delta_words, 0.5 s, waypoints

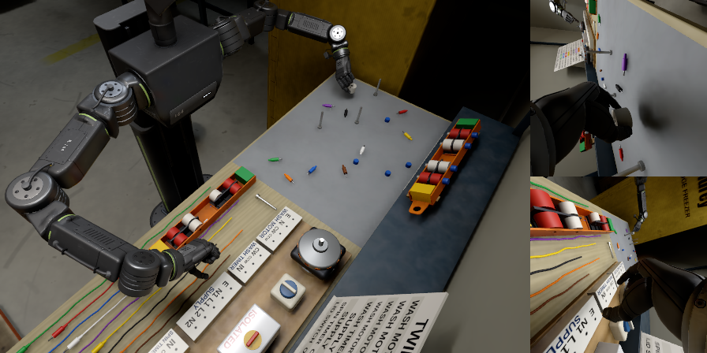R -125 776 331, 47 88 -7, 40 -14 90, 31, tips 13 10 105, 13 69 106, 5 37 62, -8 33 55, -18 32 50. L 341 845 1095, 62 74 -28, 42 -1 91, 18, tips 13 -18 104, 13 -60 105, 5 -36 55, -8 -34 50, -18 -33 45. Base. Camera 1748, 1 79 61, 100 -1 0

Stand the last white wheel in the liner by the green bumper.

R right 0t500499500i500500500m500500500r500500499l500500500 L left 79 up 64 near 93 tipaway 10 cw 1 tipleft 14 close 15t502481495i502520494m500500498r500499498l500499498 B500500500
